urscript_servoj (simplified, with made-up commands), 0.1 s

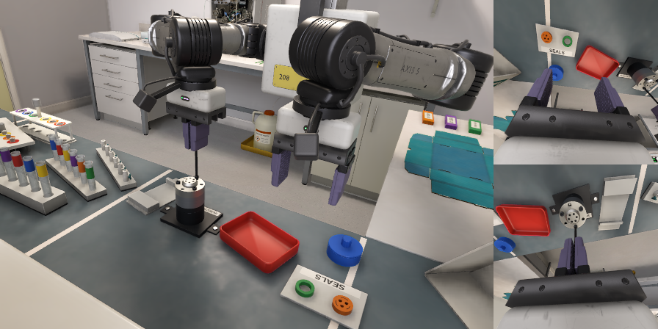R joints 95 5 -87 59 92 -95 -124, 628 8 168, 0 0 -100, -3 -100 0, 3. L joints 95 27 -84 57 89 -99 31, 681 247 189, 0 0 -100, 3 -100 0, 72. Torso joints 220. Base. Camera 1070 363 414, -78 -43 -46, -51 86 6
right: servoj([1.6508, 0.0918, -1.5191, 1.0374, 1.6138, -1.6601, -2.1636])
right: rq_move(246)
left: servoj([1.6518, 0.4759, -1.4592, 0.9903, 1.5475, -1.7305, 0.5481])
left: rq_move(60)
set_torso([0.220])
set_base([0.000, 0.000, 0.0000])

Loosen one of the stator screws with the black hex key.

right: servoj([1.6566, 0.0923, -1.5366, 1.0404, 1.6254, -1.6485, -2.2626])
right: rq_move(255)
left: servoj([1.6492, 0.4770, -1.4597, 0.9925, 1.5468, -1.7279, 0.5490])
set_torso([0.222])
set_base([0.000, 0.000, 0.0002])
